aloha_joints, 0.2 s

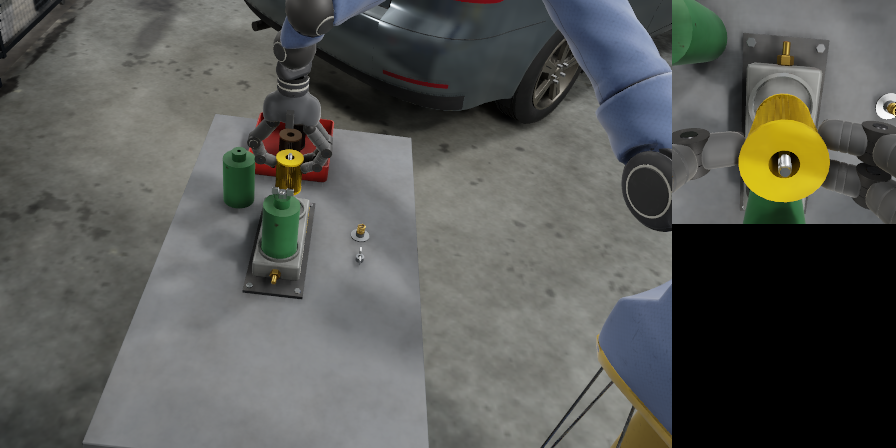R joints -3 122 -15 108 -64 25 -44, 525 -739 169, -2 0 -100, -90 43 2, 47, tips 0 -36 161, 15 32 160, -15 34 160. Torso joints 596. Base. Camera 926 240 928, -36 -67 -65, -91 39 10
[-0.060, 2.126, -0.258, 1.879, -1.113, 0.429, -0.773, 0.31, 0.000, -0.036, 0.161, 0.015, 0.032, 0.160, -0.015, 0.034, 0.160, 0.596, 0.000, 0.000, 0.000]

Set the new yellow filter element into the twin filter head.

[-0.090, 2.082, -0.269, 1.888, -1.083, 0.367, -0.761, 0.21, 0.000, -0.028, 0.158, 0.015, 0.026, 0.158, -0.015, 0.027, 0.158, 0.597, 0.000, 0.000, 0.000]
